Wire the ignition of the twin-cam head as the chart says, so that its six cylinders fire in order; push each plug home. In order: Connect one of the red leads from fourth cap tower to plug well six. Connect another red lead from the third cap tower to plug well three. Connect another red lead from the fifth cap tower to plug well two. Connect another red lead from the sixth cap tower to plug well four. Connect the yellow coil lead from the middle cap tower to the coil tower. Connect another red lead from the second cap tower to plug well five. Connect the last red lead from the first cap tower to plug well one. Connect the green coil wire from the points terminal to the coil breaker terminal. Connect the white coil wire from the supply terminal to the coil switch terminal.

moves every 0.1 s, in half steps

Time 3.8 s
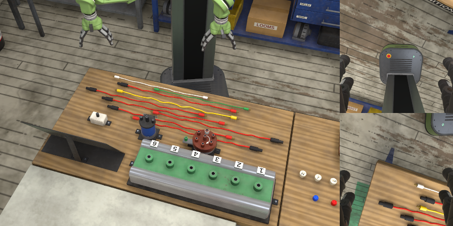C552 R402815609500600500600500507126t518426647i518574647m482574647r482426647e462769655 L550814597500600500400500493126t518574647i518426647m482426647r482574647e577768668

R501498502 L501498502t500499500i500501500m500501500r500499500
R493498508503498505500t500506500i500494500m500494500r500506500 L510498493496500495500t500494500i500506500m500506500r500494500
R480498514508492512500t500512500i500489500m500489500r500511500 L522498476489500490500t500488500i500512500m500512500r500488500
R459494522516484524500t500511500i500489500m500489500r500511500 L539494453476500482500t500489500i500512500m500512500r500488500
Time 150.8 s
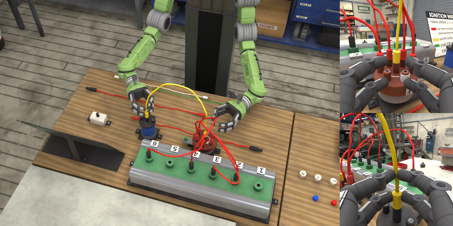C552 R467813500539500408408497461000t519492644i518508645m482512645r482489645e479797624 L542829492426501432432500574022t519519647i518480647m482481647r482519647e581803607

hold
R499508507t500536473i500452455m500448454r500551454 L499500503499500498500
R499506507t500520488i500469479m500465478r500534478 L498502505499502494500
R498504505t500498499i500498498m500494497r500505497 L495506509503506488500
R501500506t500489502i500510502m500507501r500493501 L491510513505510482500
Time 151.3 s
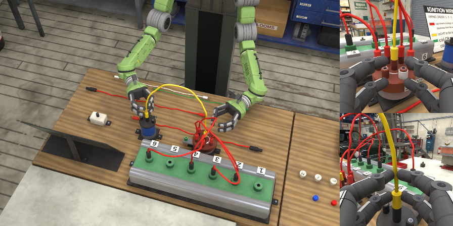C552 R467813500539501408408497461002t519490645i518508645m482513646r482488646e479797624 L542830493425505434434503575022t519519647i518480647m482481647r482519647e581802607

R501500506t500489502i500512502m500508501r500492501 L488514517506514475500
Rt500490503i500513503m500507501r500492501 L485520520507516468500
R498496505t500497501i500506501m500503501r500496501 L484522523508518465500
R496496511i500501500m500500501r500499500 L484522523507520463500
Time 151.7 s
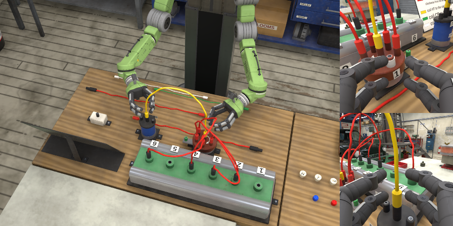C552 R467813501539501408408497461025t519479647i518521647m482520647r482480647e479797625 L538835498421528445446513583022t519519647i518480647m482481647r482519647e581801607

R491494524t500502500m500499500r500501500 L484524523509520463500
R487492537 L484524523509518463500
R480488551i500499500 L482520524507518463500
R474486561 L481518525509520463500
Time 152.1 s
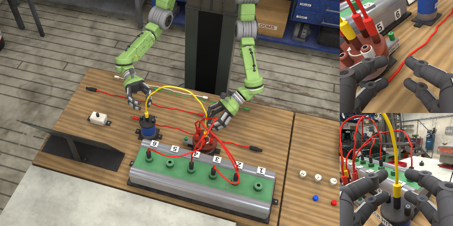C552 R463811510538502408408498462022t519481647i518520647m482519647r482481647e481797630 L535841503426552458463521591022t519519647i518481647m482481647r482519647e581799606

R468490559504500503500 L479514525509520463500
R466492549506498508500t500498500i500501500m500501500r500499500 L477508526509520463500
R467496538511496515500 L475502527509520463500
R468500531518494520500 L473494526509518463500
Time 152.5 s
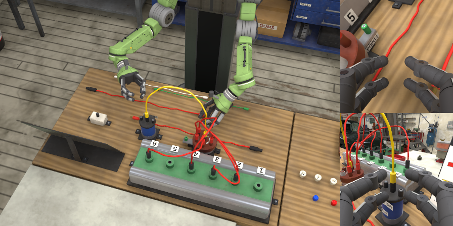C552 R457810519539508408408494460024t519480647i518520647m482520647r482480647e483796634 L530843508436571471481522596022t519519647i518481647m482481647r482519647e580796603

R466502527523494525500 L473490526510518464500
R465502525526494527500 L472488529510520464500
R467502524528492531500 L473488531507520463500
R467502524528492531500 L474486530507520463500
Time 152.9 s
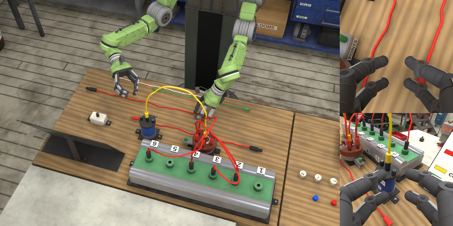C552 R448812525539536415414482453025t519479647i518520647m482520647r482480647e480793632 L524841515458589484502519598022t519519647i518481647m482481647r482519647e577793598

R466502527528494531500 L481482529509520463500
R467502524528494531500 L485478529509518463500
R469502523528492531500 L490476529510518464500
R469502523530492530500 L491476528510518464500
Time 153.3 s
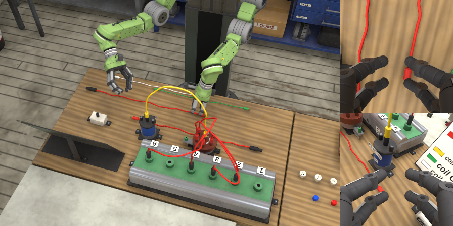C552 R441814530532561427421474444025t519479647i518520647m482520647r482480647e477790629 L522837521482598495520509598022t519519647i518481647m482481647r482519647e572788592

R469504523531492532500 L494488525508516470500
R469506523529492533500 L497504521506514475500
R472506524528492531500 L499516516505510482500
R472506524528494531500 L501524511504506489500
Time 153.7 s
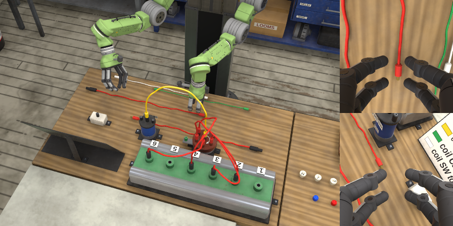C552 R433816536519581444432470434025t519479647i518520647m482520647r482480647e474786625 L521838525499600499529501596022t519519647i518481647m482481647r482519647e567785588

R474508524528494531500 L501524506
R473508522528492531500 L502518504
R474510524528492531500 L503508501
R474512525528494531500
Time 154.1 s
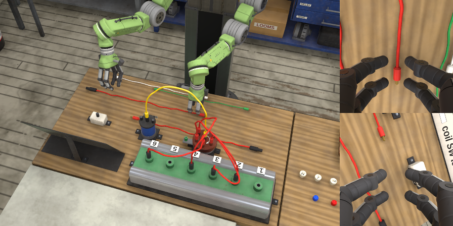C552 R427818540504591460441469425025t519479647i518520647m482520647r482480647e473785622 L521842526500600500530500595022t519519647i518481647m482481647r482519647e566786588

R477514526528494531500 L501500502
R477514526529492533500 L501500502
R477514526529492533500
R477514526528494531500
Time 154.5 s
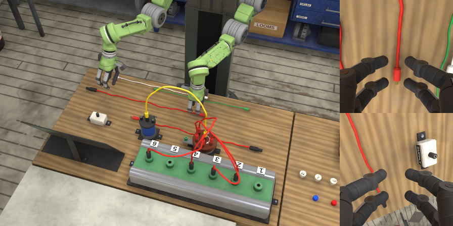C552 R420822547480596482454474415025t519479647i518520647m482520647r482480647e474785620 L521842526500600500530500595022t519519647i518481647m482481647r482519647e566786588

R478516528528494531500
R478514528528492531500
R478516528528492531500
R478516528528494531500
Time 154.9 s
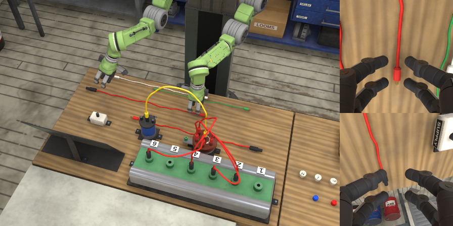C552 R414826553459591500463483408025t519479647i518520647m482520647r482480647e476788619 L521842526500600500530500595022t519519647i518481647m482481647r482519647e566786588

R478516528528494531500
R478518528528492531500
R480522527526494532500
R481526525524494528500
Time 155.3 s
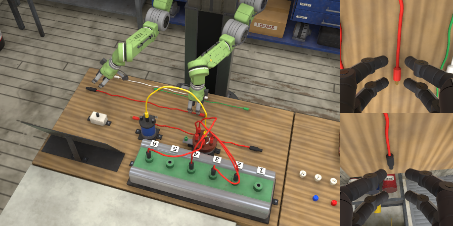C552 R409830559440578515470495405025t519479647i518520647m482520647r482480647e478792620 L521842526500600500530500595022t519519647i518481647m482481647r482519647e566786588

R485534520519494522500
R489540514512496516500
R495538509506498508500
R500530504502500504500
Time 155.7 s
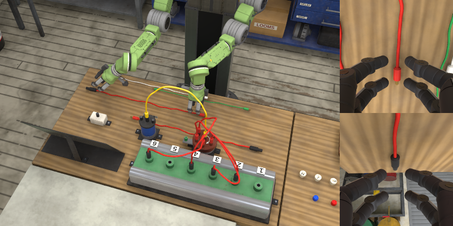C552 R406838562432571519473500404025t519479647i518520647m482520647r482480647e479794621 L521842526500600500530500595022t519519647i518481647m482481647r482519647e566786588

R501518502
hold
hold
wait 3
R504496503
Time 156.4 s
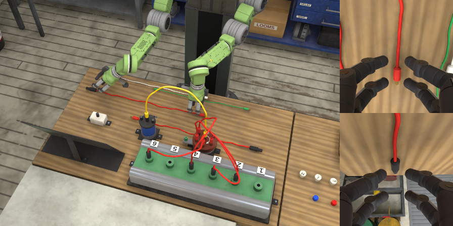C552 R406839562432571519473500404025t519479647i518520647m482520647r482480647e479795621 L521842526500600500530500595022t519519647i518481647m482481647r482519647e566786588

L502498504
hold
hold
hold
R489506505 L503508501
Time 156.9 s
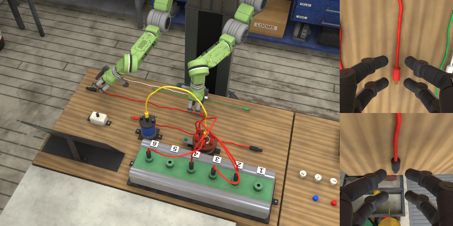C552 R407839562432571519473500404025t519479647i518520647m482520647r482480647e480795621 L521842526500600500530500595022t519519647i518481647m482481647r482519647e566786588

R477516508500502500500 L503520501499500498500
R468528513500504500500 L503528501
R464536513 L501532502
R468538511500502500500 L502534504
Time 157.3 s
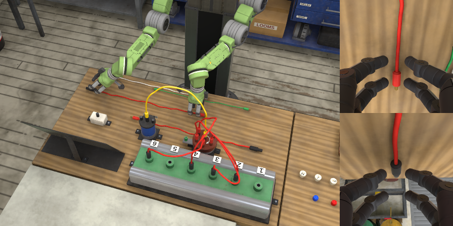C552 R400845564432571521471500404025t519479647i518520647m482520647r482480647e477796620 L521848526500600500530500595022t519519647i518481647m482481647r482519647e566787589

R477534508500502500500 L504532503500498500500
R490524507 L504522503
R499512503 L504512503
R504510503 L501506502
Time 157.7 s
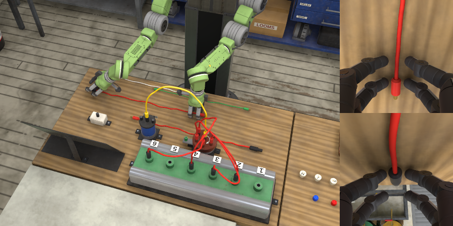C552 R397849565432570522470500405024t518479647i518520646m482520647r482480647e476796619 L522852526500600500529500596022t519519647i518481647m482481647r482519647e566789589

hold
hold
Rt500503500i500498500m500497500r500503500 Lt500497500i500503500m500503500r500497500
Rt500505500i500496500m500495500r500505500 Lt500495500i500505500m500505500r500495500
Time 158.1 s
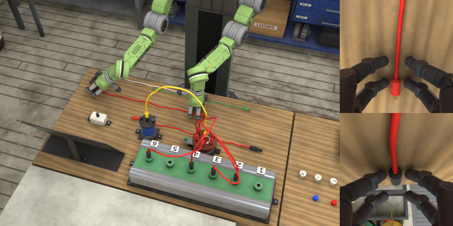C552 R397849565432570521470500405024t518479647i518520646m482520647r482480647e476796618 L522852526500600500529500596021t519519647i518481647m482481647r482519647e566789588

Rm500495500 Lt500495500
Rt501506500i500496500m500494500r500505500 Lt500495500i500505500m500505500r500494500
Rt501506500i500495500m500494500r500505500 Lt500495500i500505500m500505500r500495500
Rt501506500m500494500r500505500 Lt500498500i500502500m500502500r500497500
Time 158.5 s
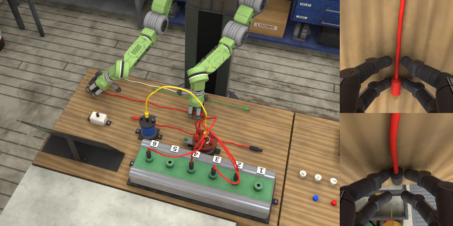C552 R397849565432570521470500405018t518484647i518519647m482513647r482486647e476796618 L522852526500600500529500596010t519512647i518487647m482486647r482515647e566789588

Rt501507499m500494500r500505500 Lt500484492i500523488m500525488r500475488
Rt501502499i500499500m500494500r500505500 Lt500469480i500542470m500545469r500455469
Rm500494500r500505500 Lt500468479i500542467m500547465r500453465
Rr500505500 Lt500474484i500536475m500540473r500460473
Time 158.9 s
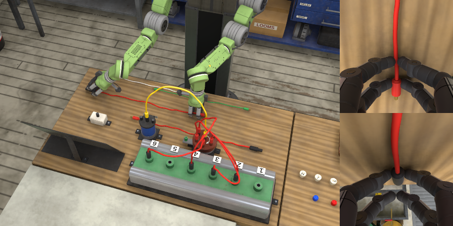C552 R397849565432570521470500405016t518486647i518518647m482507647r482492647e476796619 L522853526501600500529500596002t519508645i518491645m482489646r482513646e566789588

Rt500512496i500485495m500487493r500513494 Lt500478487i500532480m500535479r500464479
Rt500529484i500461478m500464473r500536474 Lm500534479
Rt501542469i500445454m500451448r500549450 Lr500465479
Rt501542465i500442446m500449442r500551443
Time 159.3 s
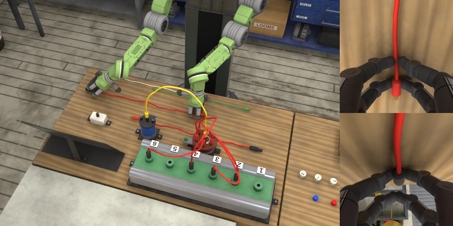C552 R396850564432570521470499405011t518490646i518518646m482504645r482495645e476796619 L522853526501600500529500596002t519508645i518491645m482489646r482513646e566789588

Rm500450443r500550445 L501502502
R504502505t500540467i500442447m500450444 L501496502
R506492504t499539469i500442448 L499486503r500464479
R506476504 L497470504
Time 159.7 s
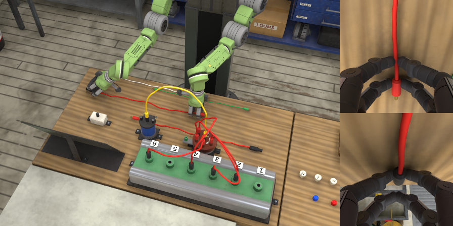C552 R397849565433571521470500405010t519492645i518518646m482503645r482495645e476796619 L522852526501600500529500596002t519508645i518491645m482489646r482513646e566789589

R507460501t500538471i500443450m500451448r500549450 L497460504
R507456501t501533477i500447459m500455458r500545459 L498460505
R507462501t501529482i500452467m500460466r500540467 L497464504i500532481
R504476500t500523487i500458475m500466475r500534476 L498478501t500478488
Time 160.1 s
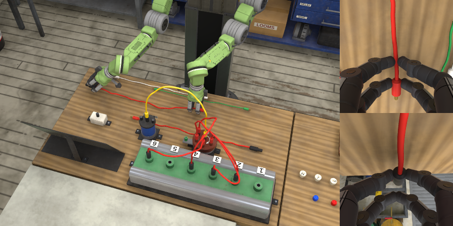C552 R398842565433571521470500405011t519491645i518518646m482504645r482495645e477795620 L521844526501600500529500596002t519508645i518491645m482489646r482513646e566786589

Rt499519490i500464481m500471481r500528482 Lr500465479
L501498502i500531481
L501498502t500479488m500534480r500465480
Lm500533480r500466480
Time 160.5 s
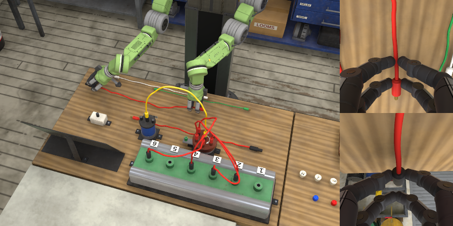C552 R398840565433571521470500405012t518490646i518518646m482504645r482494645e477795620 L520843526501600500529500596002t519509645i518491645m482489646r482513646e566785588

R501496502 Li500530482m500533481r500466481
R503488501
R504474498
R511454490 L501496502t500480489m500532481
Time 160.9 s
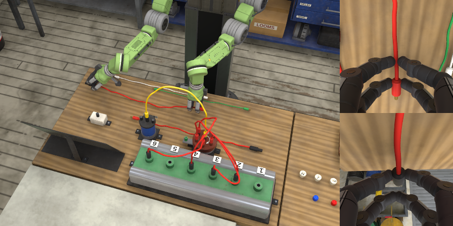C552 R398838564433571521470500405012t518490646i518517646m482504645r482494645e477794619 L520842526501600500529500596002t519509645i518491645m482489646r482513646e566785588

R518436482497502499500 L503490501i500529483r500467481
R527420472493506494500 L504474500499500503500
R534408464490508489500t501524488i501462479m500468478r500532479 L509458500499498507500
R538402458486510484500t501528483i500457472m500463471r500537472 L514440498498494514500
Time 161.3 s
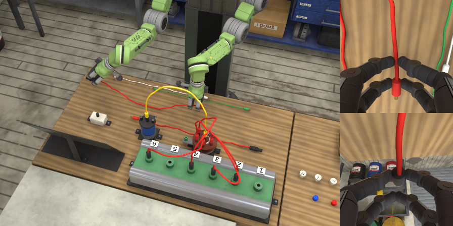C552 R403822558436574520467497406012t518490646i518517646m482504645r482494645e476790615 L521837526498600499528501596002t519509645i518491645m482489646r482513646e567784589

R541402456481512483500t500532479i500452466m500459465r500542466 L520424495499492521500e520494510
R540402454478514482500t500536475i500449460m500455458r500545459e492466473 L526410494498488528500e525494510
R540404454479516479500t500539470i500446453m500452451r500548452e482438453 L531404492497486530500e516496506
R540402454479518479500t500542466i500443446m500450444r500550445 L533402491496486533500
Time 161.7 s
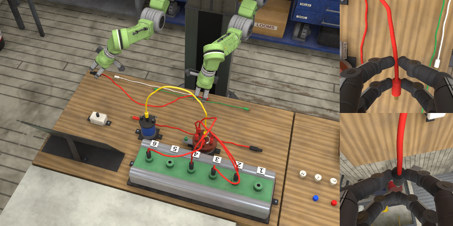C552 R412802549448584514457488410011t518490646i518517646m482503645r482495645e473779606 L526819525480598496519508598002t519509645i518491645m482489646r482513646e572783592

R539402455479516479500 L533402491495486536500
R539406457479514479500t500539470i500444450m500451448r500549450 L534404493497484535500
R541404456477514480500 L532400494497484535500
R546410452476516478500t500536475i501447456m500454455r500546457 L531400492495486536500
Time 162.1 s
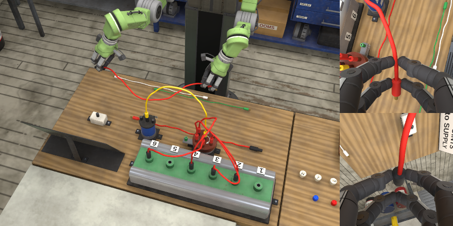C552 R421781538462593505445482418011t518491645i518517646m482503645r482495645e471759599 L532797522456589489505515599002t519509645i518491645m482489646r482513646e577778595

R549418448476516478500t500531480i501451464m500458463r500542465e496442486 L531402492495486536500e514488498
R553430439477514480500t500526485i501457472m500464472r500536473 L533404491497486537500e515498489
R556440431479514479500t500522488i501462478m500469478r500531479e499468479 L533404491497486537500e513498485
R563444428477516480500i501462478 L532404487495486536500e514498482
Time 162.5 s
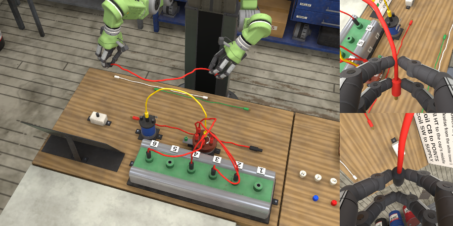C552 R433766525477597492434478428011t518490646i518517646m482504645r482494645e470745592 L538776520435573480490518598002t519509645i518491645m482489646r482513646e581776595

R564448430477516480500t500527484i501457472m500463472r500537473e503478479 L532410487495486536500e516498482
R566446429477514480500t500532480i501453466m500459465r500541467 L531420477495486536500
R563448428477514480500t500535476i501449459m500455458r500545460 L531434463497486535500
R565450427476514478500t500539471i501446452m500452451r500548453 L533452443495484536500
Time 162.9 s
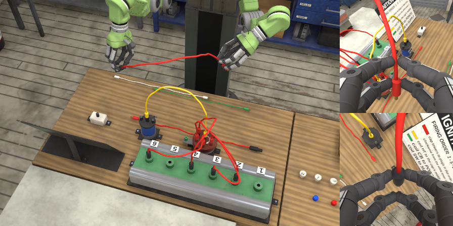C552 R447755509489597478423478440011t518490646i518517646m482503645r482495645e471736584 L544758514421554470475517595002t519509645i518491645m482489646r482513646e584775590

R565452427475514479500t500541467i501443446m500450444r500550446 L532468427495484536500
R564460425475514481500 L533482416495484536500
R563470424475514481500 L534490409495484536500
R562488422475514481500t500540469 L534492404493484537500
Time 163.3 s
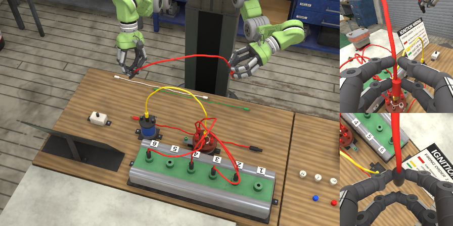C552 R462746492501593463414482452011t518491645i518517646m482503645r482495644e474732577 L552752496414530460461511591002t519509645i518491645m482489646r482513646e589777583

R562504420475516481500 L532494405493484537500
R561518418475516479500 L532494403496484533500
R562524415475514479500 L529496407496484529500
R561528414475514481500 L524508420495488522500
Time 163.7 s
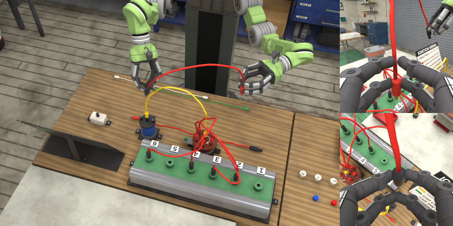C552 R474748476508586450408488463011t518491645i518517646m482503645r482495644e478736571 L558750477413510451451504587002t519509645i518491645m482489646r482513646e592778573

R560530416474514482500 L518524436496490515500
R556536422476514482500 L511544457498494510500
R550542432477514484500 L503564479
R536560450481510489500 L496582500500498500500
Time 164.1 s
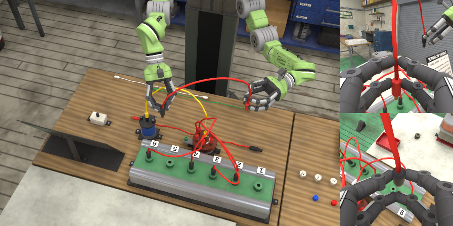C552 R489755455514575435403497476011t518491645i518517646m482503645r482495644e483742567 L562759464415500447447500585002t519509645i518491645m482489646r482513646e594779569

R523580469488506493500 L492594515
R507594488 L490600520
R499606498 L490596520
R497612504497500499500t501538471i501444448m500451448r500549450 L492586517
